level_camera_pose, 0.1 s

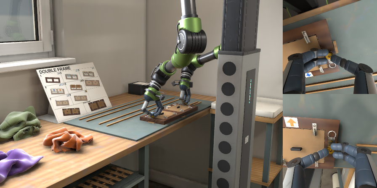R 255 471 1955, 1 100 1, 44 -1 90, 6, tips 0 -11 128, 12 10 130, -12 13 131. L 57 472 1674, 1 100 0, -83 1 -56, 5, tips 0 10 127, 12 -12 131, -12 -13 131. Base. Camera 508, 0 21 98, 100 0 0
R564618739501600501544499590006t500500500i500500500m500500500 L514618668501600500417501444005t500500500i500500500m500500500 B500500500

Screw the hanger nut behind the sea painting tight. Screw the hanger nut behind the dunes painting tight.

R564618739500600500590500543002t500501501i500499499m500496498 L514618669500600500400500508000t500488493i500512493m500511493
